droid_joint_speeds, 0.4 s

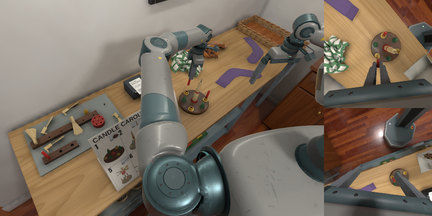R joints 94 61 -82 121 -82 99 -119, 501 -330 325, 0 0 -100, 0 100 0, 128. L joints 89 -1 -102 56 -84 79 -41, 711 -60 171, -1 0 -100, -99 12 1, 12. Torso joints 812. Base. Camera -1 299 885, 57 -17 -80, -18 -98 9

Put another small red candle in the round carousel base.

[0.00, 0.01, 0.00, 0.00, 0.00, 0.00, -0.01, 0.00, -0.13, -0.05, -0.05, -0.10, -0.07, -0.09, -0.03, 0.93, 0.000, 0.000, 0.000, 0.000]
